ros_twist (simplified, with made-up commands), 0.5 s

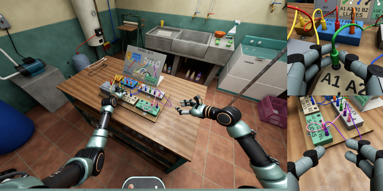R 501 -220 196, 63 52 -58, 64 -77 0, 32, tips 0 -25 145, 12 24 146, -12 24 146. L 745 179 93, 91 -15 -39, -21 -97 -12, 6, tips 0 12 145, 12 -11 146, -12 -12 146. Base. Head 0 48. Camera 132 -1 702, 67 0 -74, 0 -100 0

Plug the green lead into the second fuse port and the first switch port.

right_twist: {linear: {x: 0.000, y: 0.000, z: 0.000}, angular: {x: 0.00, y: 0.00, z: 0.00}}
right_gripper: {position: 0.032}
right_thumb: {thumb_x: 0.000, thumb_y: 0.000, thumb_z: 0.000}
right_index: {index_x: 0.000, index_y: 0.000, index_z: 0.000}
right_middle: {middle_x: 0.000, middle_y: 0.000, middle_z: 0.000}
left_twist: {linear: {x: -0.002, y: -0.001, z: -0.018}, angular: {x: 0.00, y: 0.00, z: 0.00}}
left_gripper: {position: 0.000}
left_thumb: {thumb_x: 0.000, thumb_y: 0.000, thumb_z: 0.000}
left_index: {index_x: 0.000, index_y: 0.000, index_z: 0.000}
left_middle: {middle_x: 0.000, middle_y: 0.000, middle_z: 0.000}
cmd_vel: {linear: {x: 0.000, y: 0.000}, angular: {z: 0.000}}
head: {pan: 0.00, tilt: 0.00}
